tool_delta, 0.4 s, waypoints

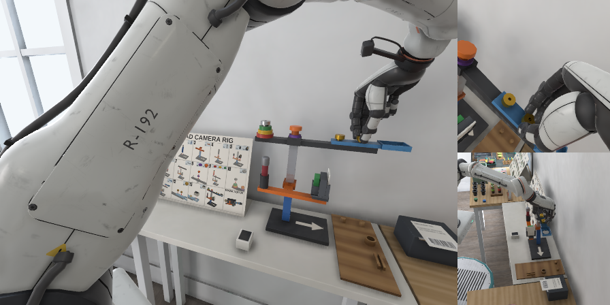R 378 127 559, 1 100 3, 12 -3 99, 13, tips 27 47 177, 30 85 178, 6 76 177, -14 59 88, -30 57 80. Camera 481, 0 31 95, 100 -1 0

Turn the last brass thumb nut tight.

R501500500500500500508t499496500i504503500m495505501r500500499l500500500
